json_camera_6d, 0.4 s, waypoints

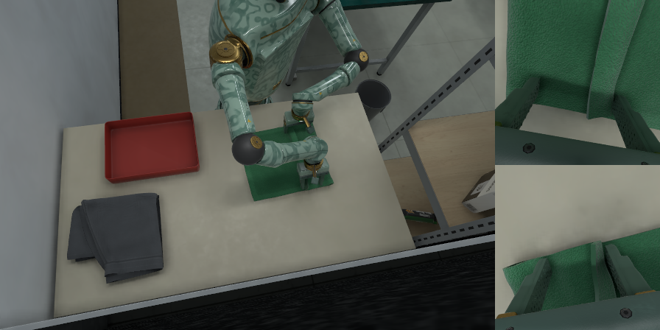R 255 75 1186, 12 64 76, -98 19 -1, 63. L 209 -157 1278, 4 36 93, -98 19 -2, 84. Base. Camera 1136, 6 -37 -93
{"right": {"position": [0.255, 0.075, 1.186], "rotation": [0.154, 0.742, -0.652, -0.981, 0.194, -0.011], "gripper": 0.063}, "left": {"position": [0.209, -0.157, 1.278], "rotation": [0.183, 0.916, -0.357, -0.982, 0.186, -0.025], "gripper": 0.084}, "base": [0.000, 0.000, 0.000]}

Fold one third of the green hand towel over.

{"right": {"position": [0.250, 0.077, 1.186], "rotation": [0.154, 0.742, -0.652, -0.981, 0.194, -0.012], "gripper": 0.058}, "left": {"position": [0.200, -0.155, 1.279], "rotation": [0.184, 0.915, -0.360, -0.982, 0.189, -0.020], "gripper": 0.078}, "base": [0.000, 0.000, 0.000]}
